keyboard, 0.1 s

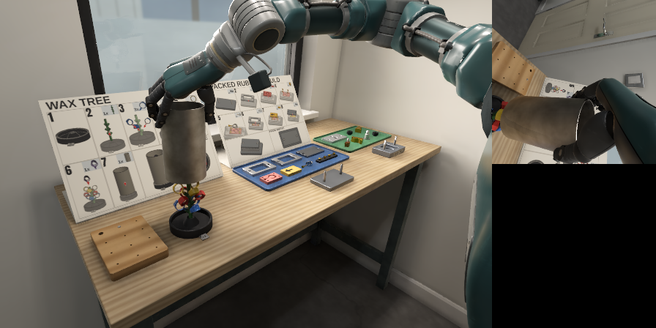R -118 150 553, -21 82 53, -94 -1 -35, 81, tips 16 1 125, 21 96 127, 4 97 126, -12 96 122, -28 96 107. Camera 414, 1 41 91, 100 -2 0

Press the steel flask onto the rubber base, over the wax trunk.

> f6 x15
